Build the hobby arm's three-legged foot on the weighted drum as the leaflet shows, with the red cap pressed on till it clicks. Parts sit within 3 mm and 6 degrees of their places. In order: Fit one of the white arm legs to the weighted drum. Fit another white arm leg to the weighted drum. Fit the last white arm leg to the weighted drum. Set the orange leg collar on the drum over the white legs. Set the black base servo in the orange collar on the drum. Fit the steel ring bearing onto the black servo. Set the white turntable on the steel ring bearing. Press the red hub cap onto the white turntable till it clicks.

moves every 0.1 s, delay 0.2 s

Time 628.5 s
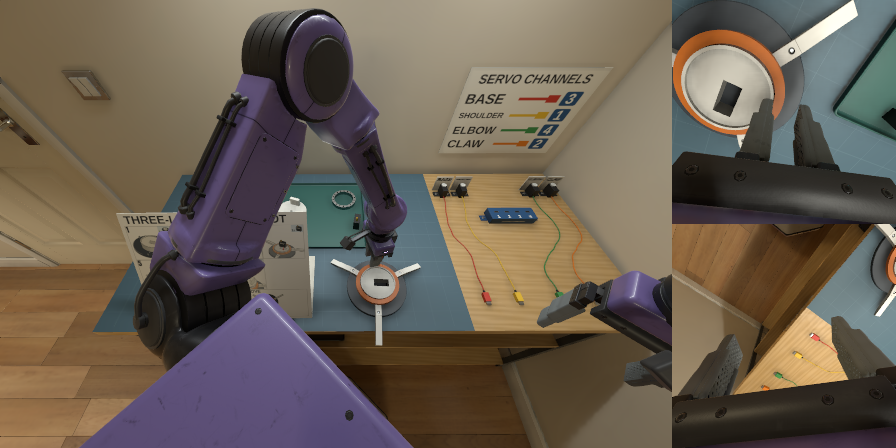C552 R585590269501600500425500567094e604523188 L523648340500600501465499594025e485520319 E543552

L487495570500446500500
L487501571500447500500
L487508567501453500500
L488514559501462500500
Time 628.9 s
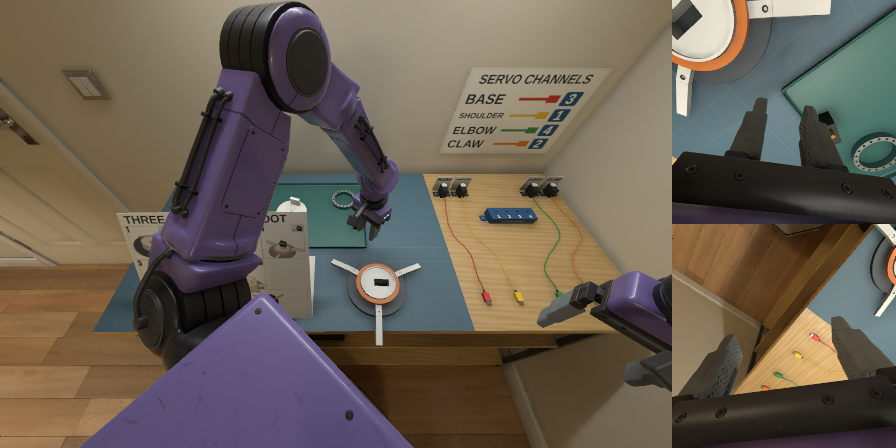C552 R585590269501600500425500567094e604523188 L519643360499600500421500561036e483523323 E543552

L491514541501475500500
L495509523
hold
hold
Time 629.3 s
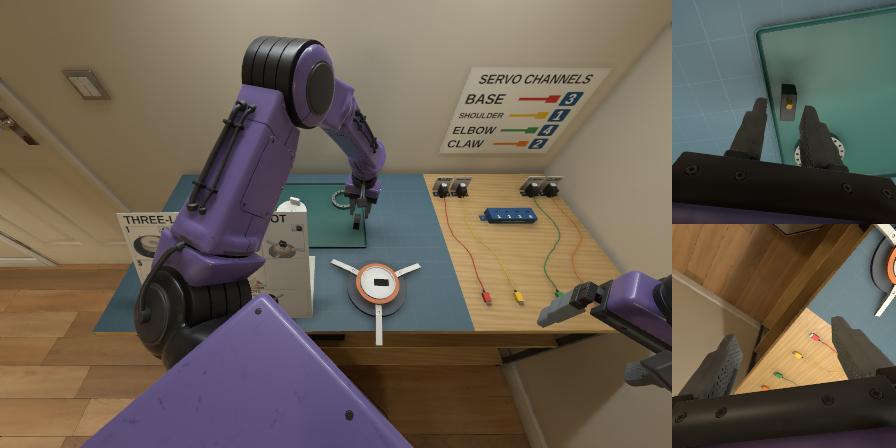C552 R585590269501600500425500567094e604523188 L515647377499600499403500525036e484531329 E543552

hold
hold
L500509500500497500500
L499518500500495500500
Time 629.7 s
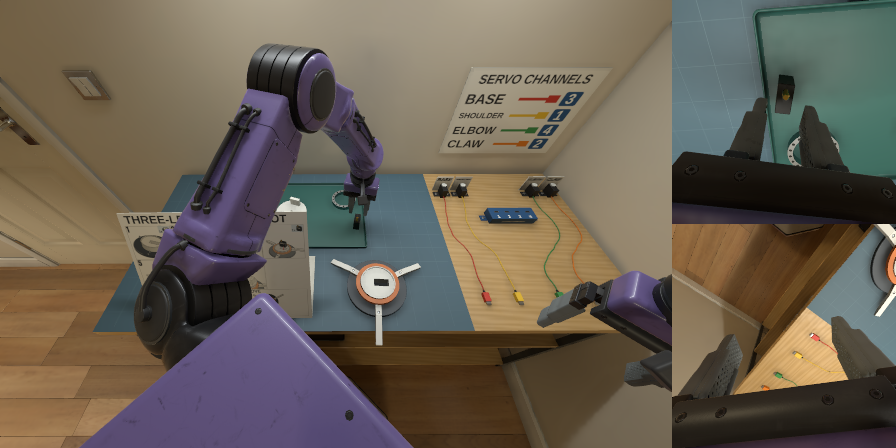C552 R585590269501600500425500567094e604523188 L515647379500600500403499523036e484532330 E543552

L499523500500495500500
L500523500
L500523500
L500521500
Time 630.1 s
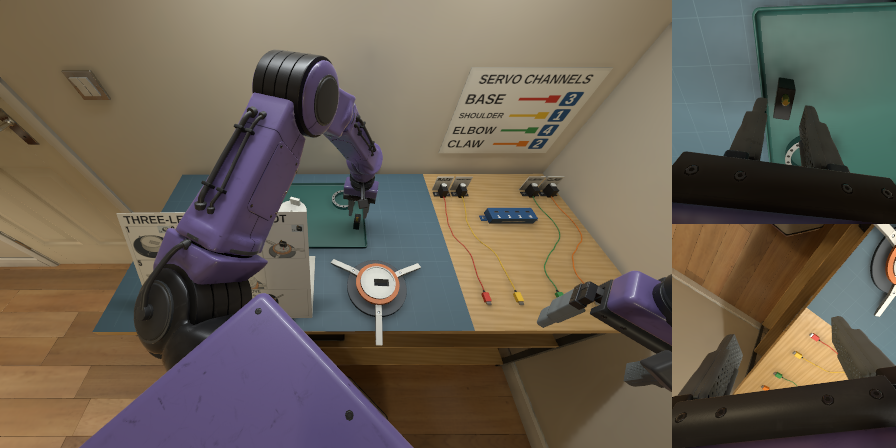C552 R585590269501600500425500567094e604523188 L515652379499600500402499519036e486535331 E543552

L500515500
L500508500500500499464
hold
hold
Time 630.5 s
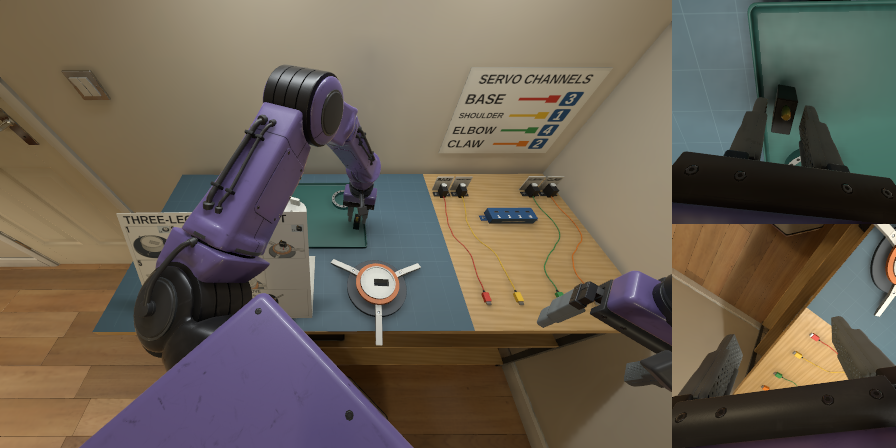C552 R585590269501600500425500567094e604523188 L515658379499600500402499518036e487539332 E543552

hold
hold
hold
hold
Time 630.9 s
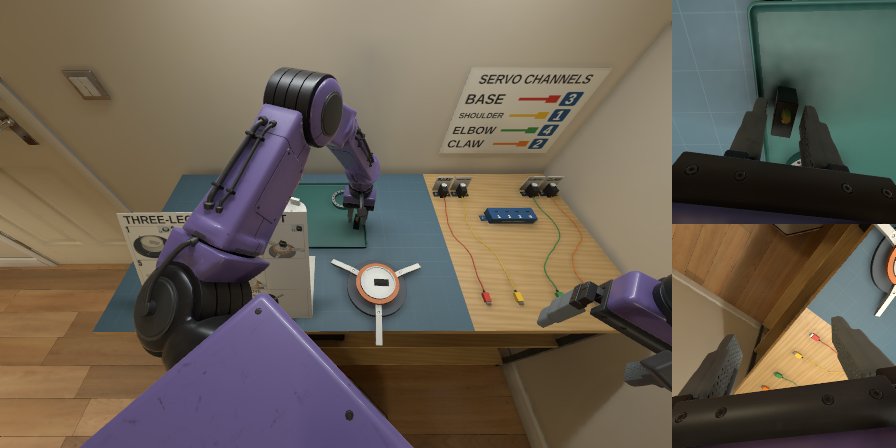C552 R585590269501600500425500567094e604523188 L515658379500600500402500518024e486539333 E543552

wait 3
L500488499500502500500
L501475496500505500500
L504461485500514500500
L507455470500524500500
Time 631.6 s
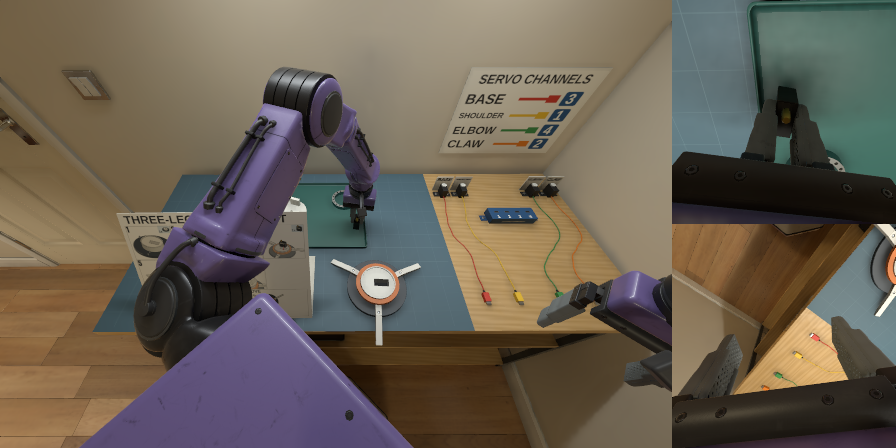C552 R585590269501600500425500567094e604523188 L515657379500600500402500519019e486537332 E543552

L511460452500537501500
L515469438500546501500e488463475
L516481429499553501500e491470477
L518490426499556500500e494477480
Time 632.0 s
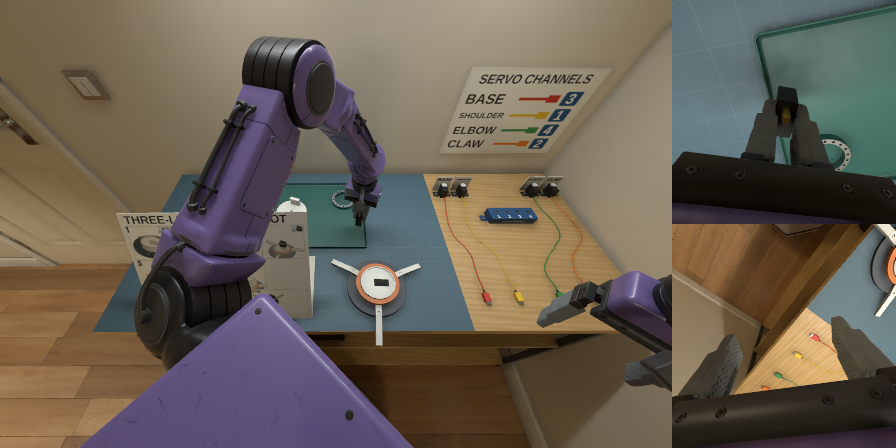C552 R585590269501600500425501567094e604523188 L517644369500600501410500545019e483525325 E543552

L518496424499557500500e500482481
L518501423499557500500e505487482
L518505424499552500500e511491483
L516510429499545500500e517496483
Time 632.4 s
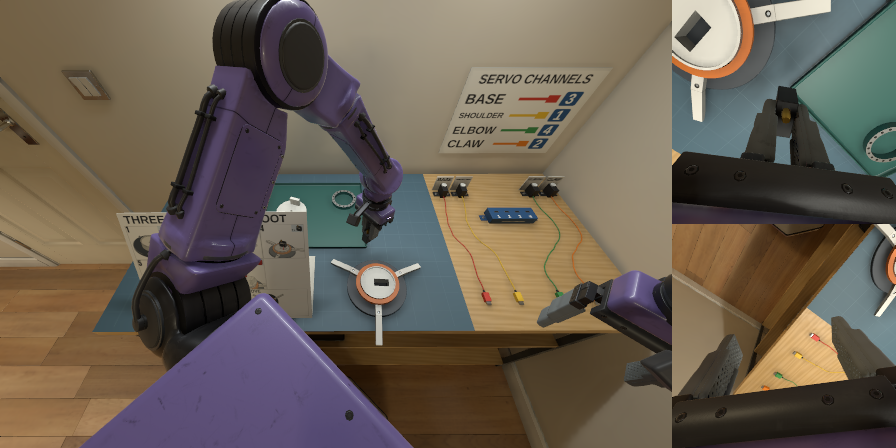C552 R585590269501600500425501567094e604523188 L523641346500600500451500587019e482518318 E543552

L512517444499533500500e522503488
L508522461499522500500e523509493
L504519479500512500500e517509498
Le510506500
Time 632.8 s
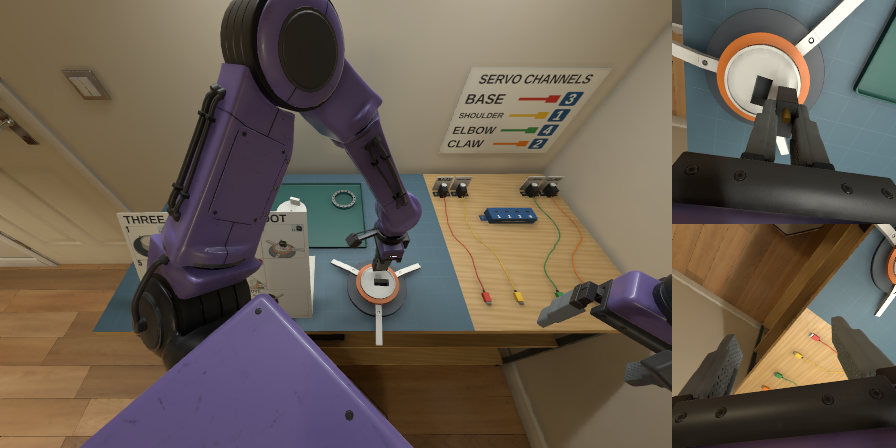C552 R585590269501600500425500567094e604523188 L528644326500600500496500600019e488518314 E543552

hold
hold
L500500499
hold
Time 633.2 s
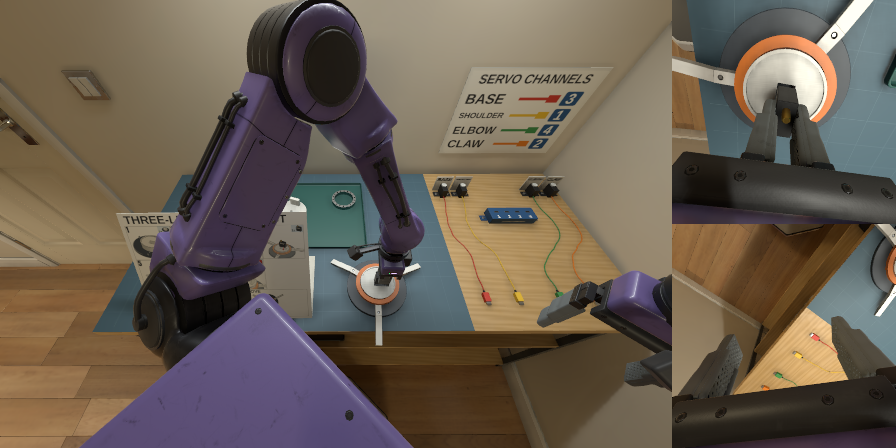C552 R585590269501600500425501567094e604523188 L529648322500600500504500600019e491519313 E543552

L500501500
L500502500
L500504500
L500505500
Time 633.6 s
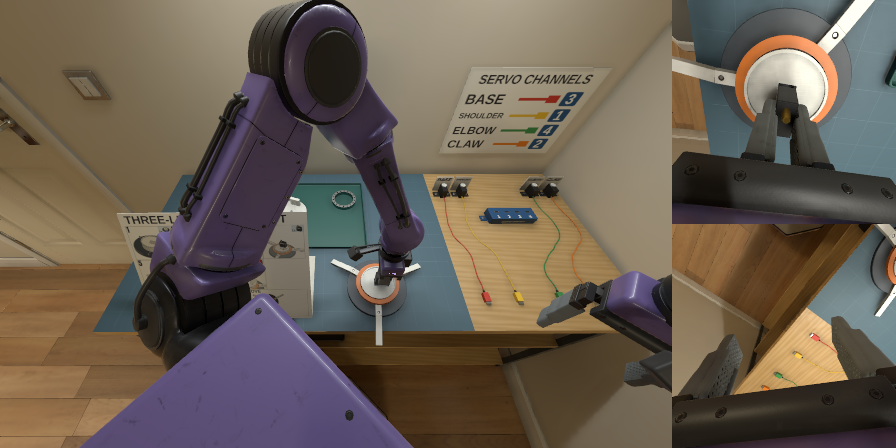C552 R585590269501600500425500567094e604523188 L529648322500600500504500600019e491519314 E543552

L500507500
L500507500
L500507500
L500507500
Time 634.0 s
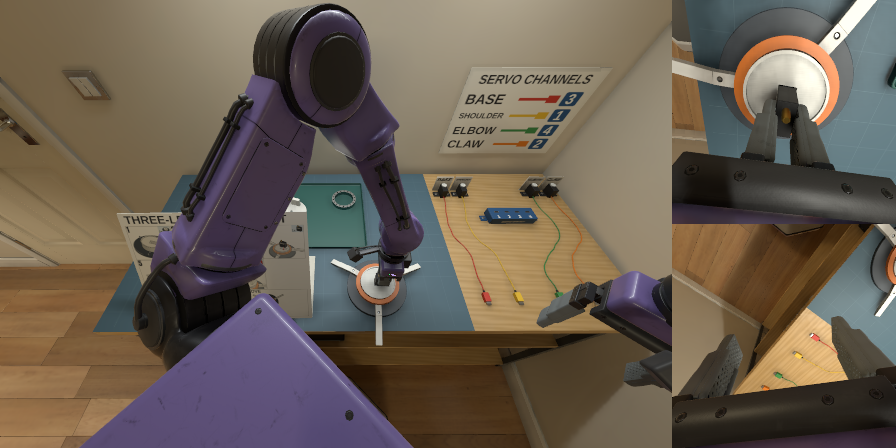C552 R585590269501600500425500567094e604523188 L529650322500600500504500600019e493521314 E543552

L500507500
L500507500
L500507500
L500507500
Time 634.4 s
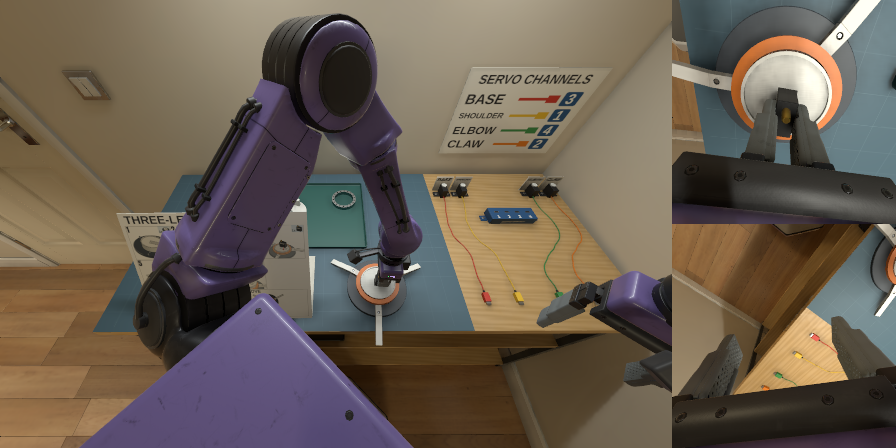C552 R585590269501600500425500567094e604523188 L529653322500600500504500600019e494522314 E543552

L499507500
L499507500
L500505500
L500503500
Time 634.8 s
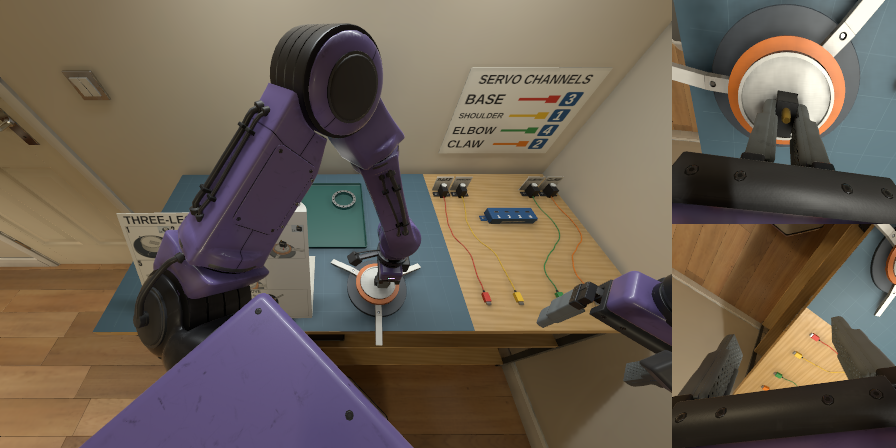C552 R585590269501600500425500567094e604523188 L529655322500600500504500600019e496524315 E543552

hold
hold
hold
L500500500500500500513
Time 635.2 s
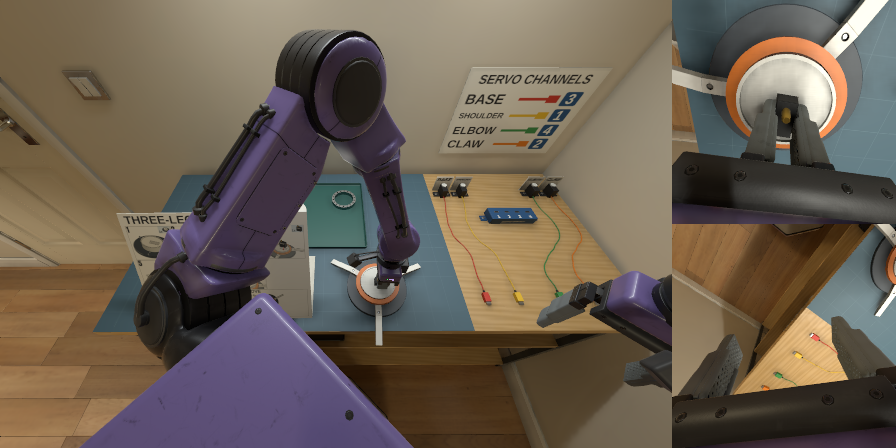C552 R585590269501600500425500567094e604523188 L529656322500600500504500600019e496524315 E543552

hold
hold
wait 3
L500486500
L499473502
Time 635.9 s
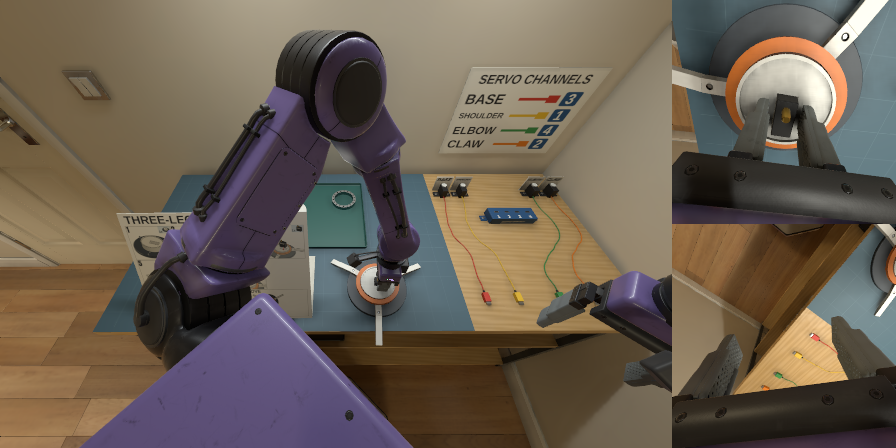C552 R585590269501600500425500567094e604523188 L529656322500600500504500600032e496524315 E543552

L497461511
L492459524499501500500
L487465544
L482475561499502500500
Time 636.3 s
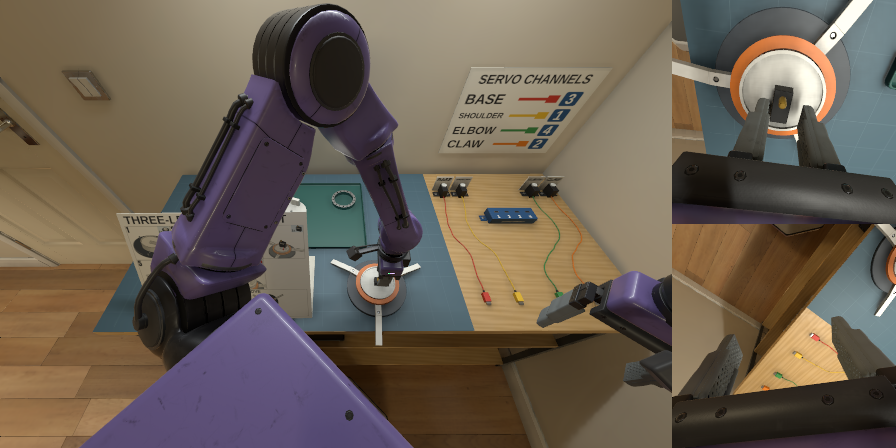C552 R585590269501600500425500567094e604523188 L529646325500600500504500600032e488518315 E543552

L479485573
L477493578500502500540
L477497579500502500540
L476499580501503500540
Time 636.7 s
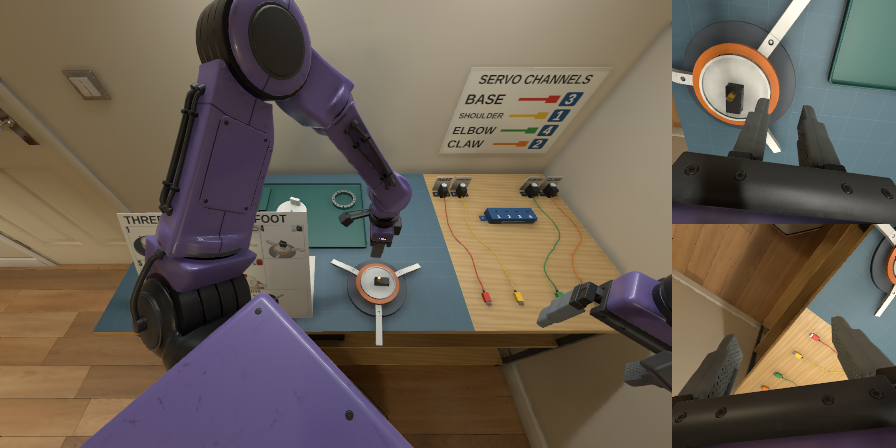C552 R585590269501600500425500567094e604523188 L523640345501600499506501600041e474520324 E543552

L476500580501503501523
L476501581501503501500
L477503580501503500500
L477505580501503500500
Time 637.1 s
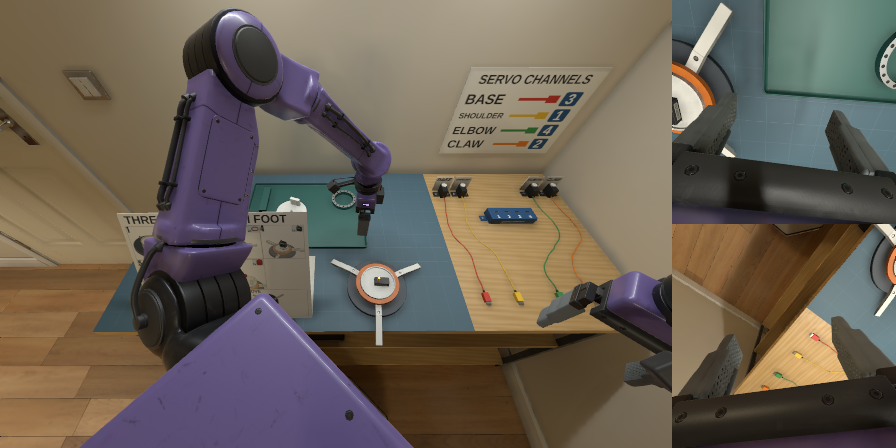C552 R585590269501600500425500567094e604523188 L515639370500600499509501600094e466528333 E543552

L477511579
L478518576501502500500
L482532563501502500500
L486542548
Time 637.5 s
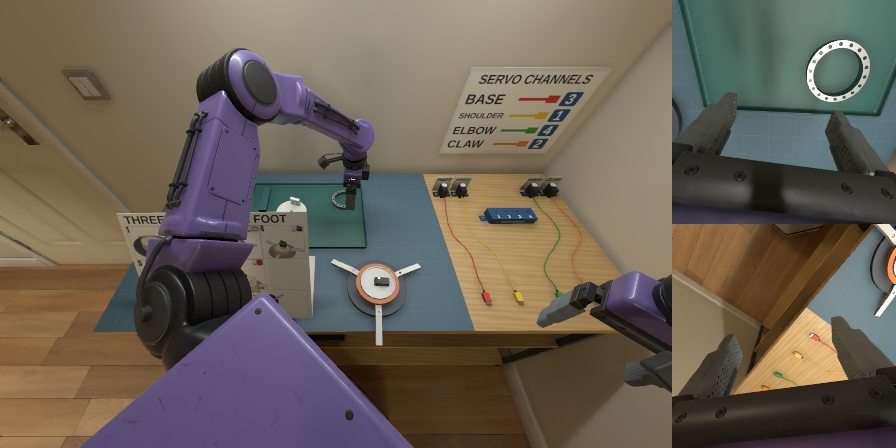C552 R585590269501600500425500567094e604523188 L507642395500600499512501599094e463541340 E543552

L492536529
hold
L500509505
hold
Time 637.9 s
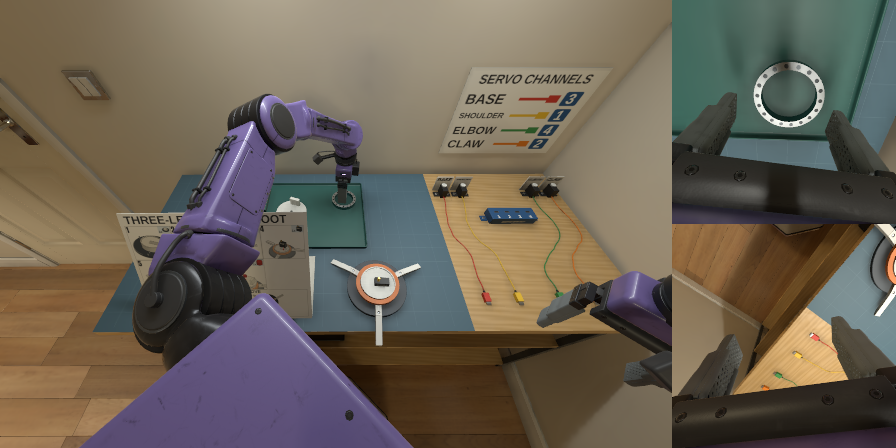C552 R585590269501600500425501567094e604523187 L503653407500600499513501599094e467556344 E543552

L501501500
hold
hold
L501512500
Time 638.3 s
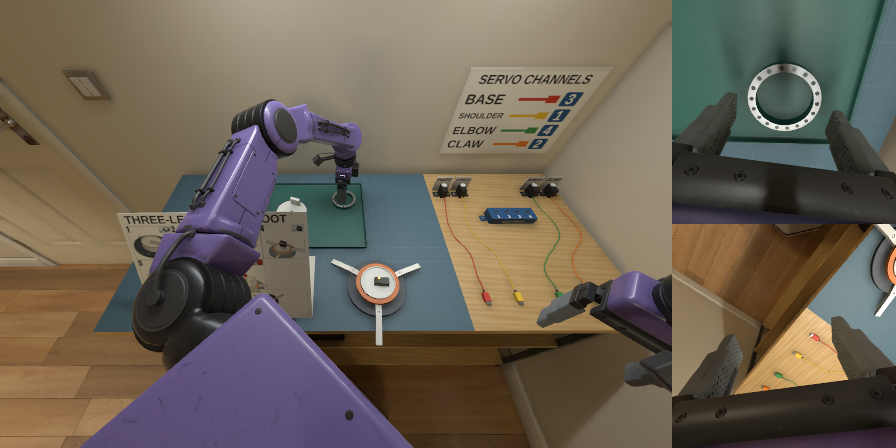C552 R585590269501600500425500567094e604523188 L503654407500600500513500599094e467557345 E543552

L502523500
L502530500
L502529501
L501520500
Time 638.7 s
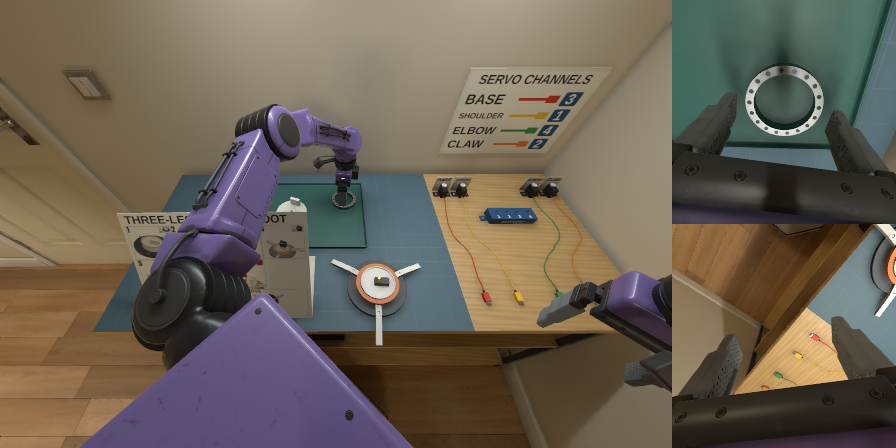C552 R585590269501600500425500567094e604523188 L504659407500600500513500599094e469561345 E543552

L500511500500500500460
L499503500500500500460
L499501499500500500460
L499501499500500500490
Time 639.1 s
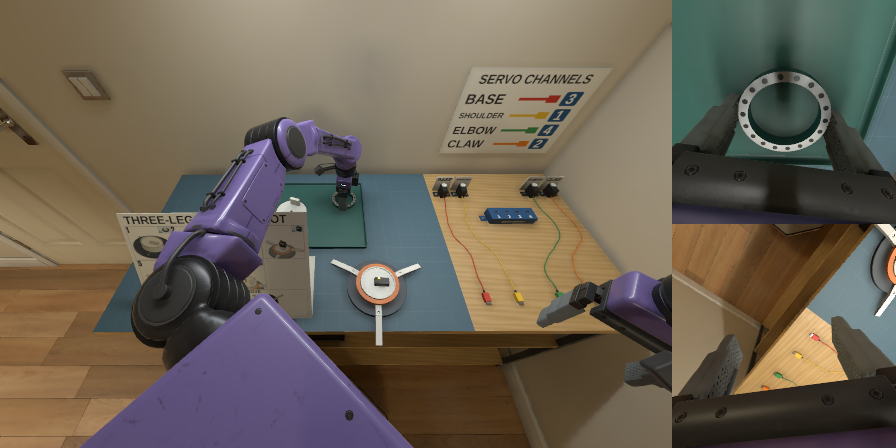C552 R585590269501600500425500567094e604523188 L504664407500600500513500599087e470564345 E543552

L500501500500500500490
L500501500500500500490
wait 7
L500502500
hold
hold
L500489500
L500476498500501500500
L503458490e485462497
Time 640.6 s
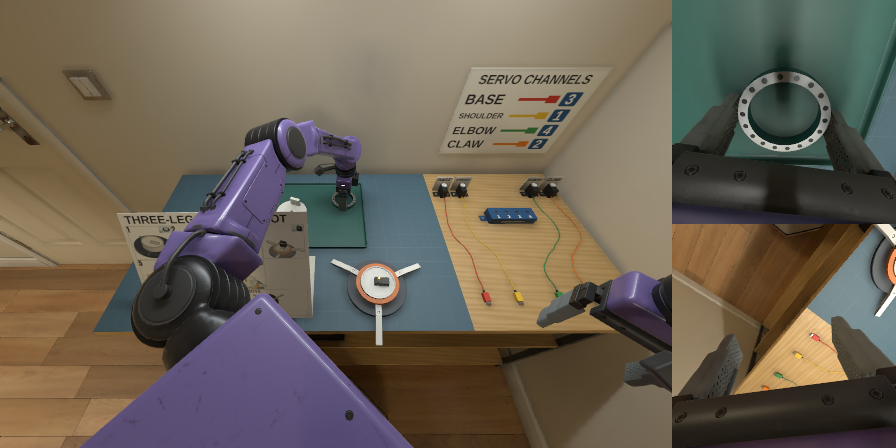C552 R585590269501600500425500567094e604523188 L504664407500600500513500599087e470564345 E543552

L506448478500502500500
L511449459500503500500
L514457444500504500500
L517470431499504500500
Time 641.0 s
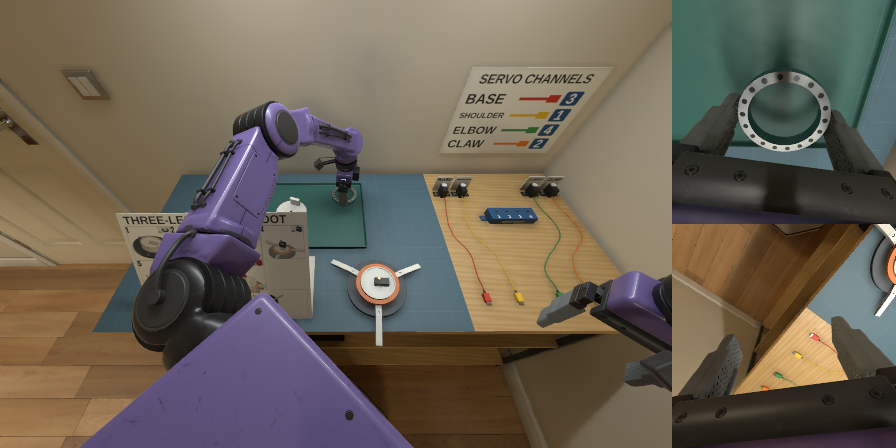C552 R585590269501600500425501567094e604523188 L505652403500600500515500599087e465550343 E543552

L519481425499504501500
L519490422499505501500
L520495420499505501500
L519497420499505500500e513469478
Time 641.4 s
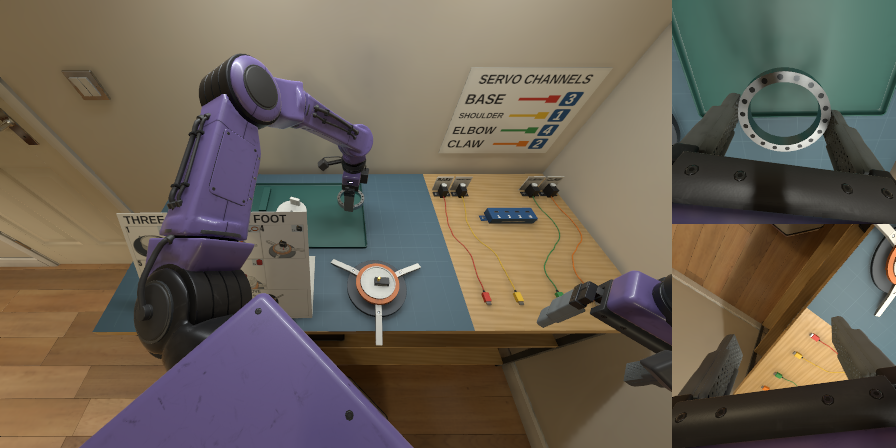C552 R585590269501600500425501567094e604523188 L511643383500600500519500598087e464534337 E543552

L520498420499505500500e517472477
L520499420499505500500e521475476
L520500420499505500500e527477473
L520502420500505500500e531480471
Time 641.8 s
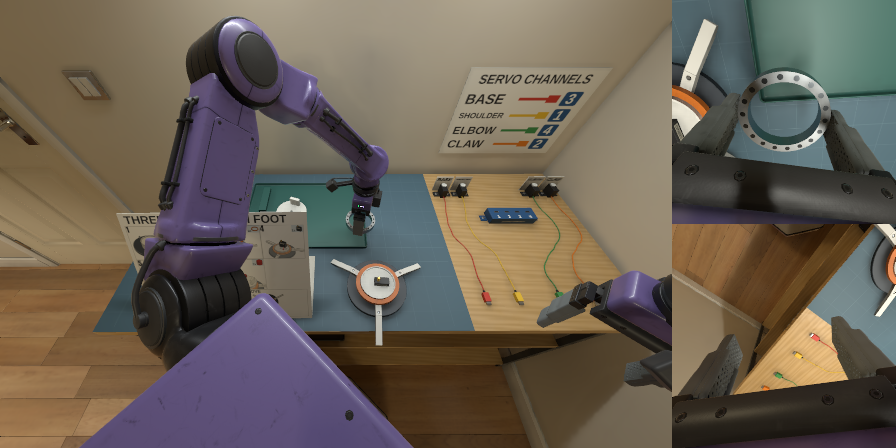C552 R585590269501600500425501567094e604523188 L518642359500600500524500597087e469525330 E543552

L519505421500504500500e535484470
L517511430500503500500e537491473
L513517443499502500500e538498477
L508524462e535507486
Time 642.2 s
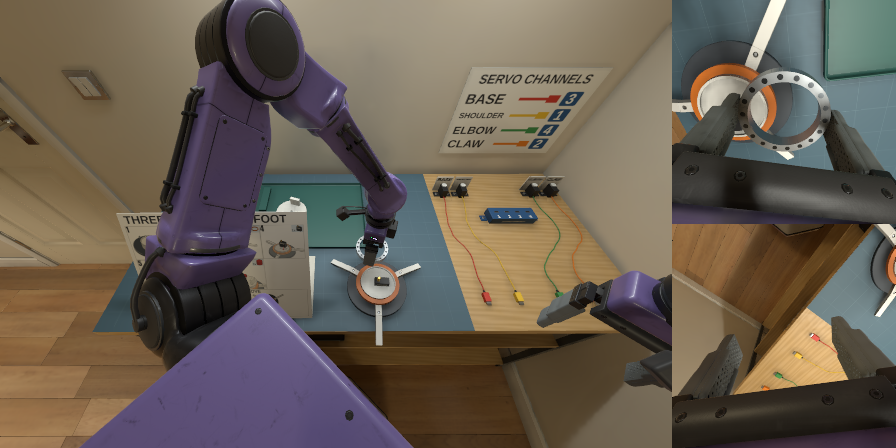C552 R585590269501600500425501567094e604523188 L524643334500600500529500596087e480519320 E543552

L504528479499501500500e529513494
L502522492
hold
L500504499
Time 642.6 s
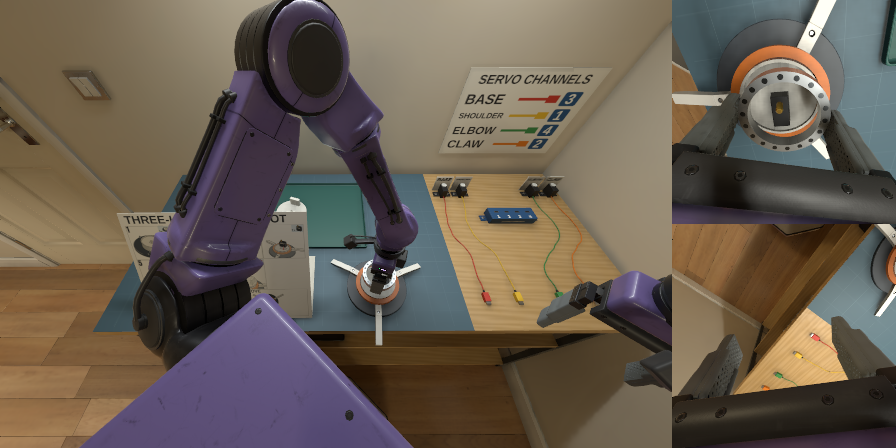C552 R585590269501600500425500567094e604523188 L527650322500600500530500595087e489521317 E543552

hold
hold
hold
hold
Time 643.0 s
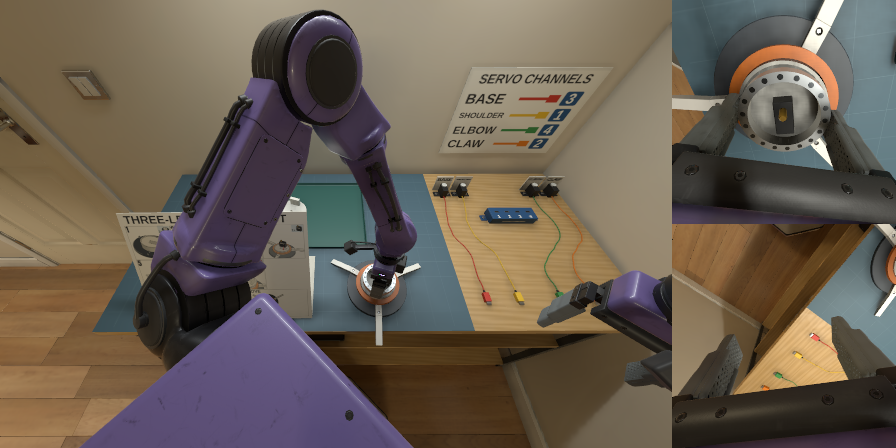C552 R585590269501600500425500567094e604523188 L527652322500600500531500595087e490522317 E543552

hold
L500499500
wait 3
L499501500
L499503500
L499505499
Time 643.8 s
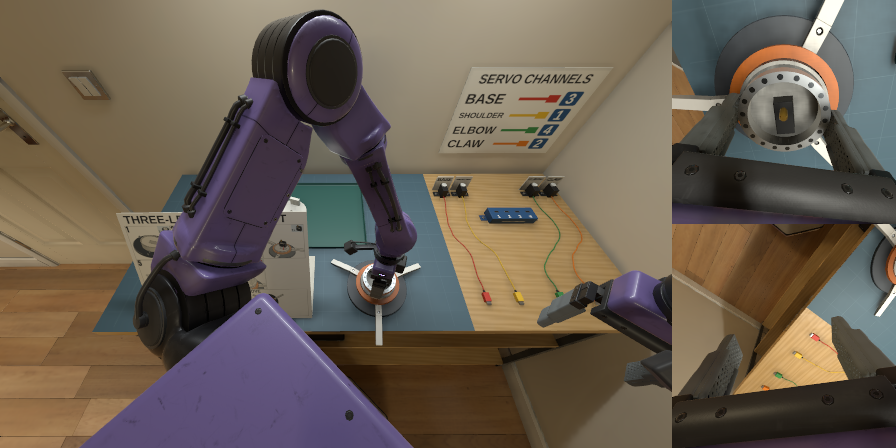C552 R585590269501600500425500567094e604523188 L527652322500600500531500595087e490522317 E543552

L500506500
L500506500
L500505500
hold
